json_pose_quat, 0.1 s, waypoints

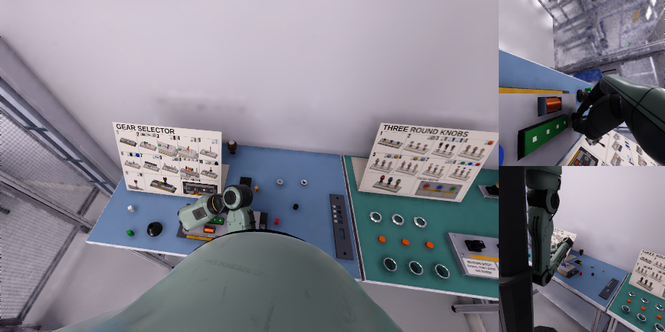R 366 252 917, 39 43 -82, -66 75 8, 5, tips 20 38 148, 21 70 150, 8 54 76, -14 51 68. Base. Camera 102 8 1647, 58 6 -81, 11 -99 0
{"arm": {"position": [0.366, 0.252, 0.917], "rotation": [0.268, -0.324, 0.896, 0.143], "gripper": 0.005, "thumb": [0.020, 0.038, 0.148], "index": [0.021, 0.070, 0.150], "middle": [0.008, 0.054, 0.076], "ring": [-0.014, 0.051, 0.068]}, "base": [0.000, 0.000, 0.000]}

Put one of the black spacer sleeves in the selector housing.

{"arm": {"position": [0.366, 0.252, 0.914], "rotation": [0.271, -0.322, 0.896, 0.142], "gripper": 0.000, "thumb": [0.022, 0.051, 0.144], "index": [0.024, 0.057, 0.145], "middle": [0.008, 0.053, 0.077]}}
